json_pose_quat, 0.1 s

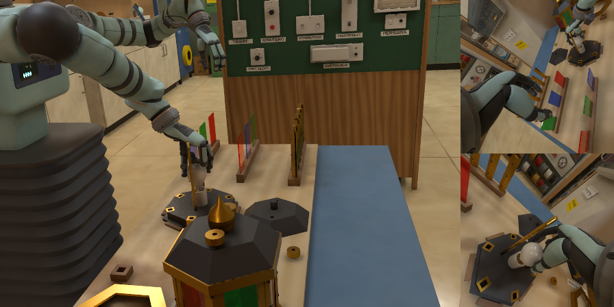R 480 -78 117, 0 0 -100, 98 -18 0, 18, tips -3 18 105, 29 60 106, 5 37 60. L 445 257 288, 0 -1 -100, -78 62 -1, 42, tips 12 -12 105, 17 -67 106, 3 -66 105. Base. Camera 772 -941 491, -22 91 -35, 97 21 -8
{"right": {"position": [0.480, -0.078, 0.117], "rotation": [0.001, 0.767, 0.641, 0.000], "gripper": 0.018, "thumb": [-0.003, 0.018, 0.105], "index": [0.029, 0.060, 0.106], "middle": [0.005, 0.037, 0.060]}, "left": {"position": [0.445, 0.257, 0.288], "rotation": [0.002, 0.436, -0.900, 0.004], "gripper": 0.042, "thumb": [0.012, -0.012, 0.105], "index": [0.017, -0.067, 0.106], "middle": [0.003, -0.066, 0.105]}, "base": [0.000, 0.000, 0.000]}

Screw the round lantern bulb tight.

{"right": {"gripper": 0.005, "thumb": [0.006, 0.022, 0.105], "index": [0.022, 0.055, 0.105], "middle": [0.005, 0.037, 0.059]}}
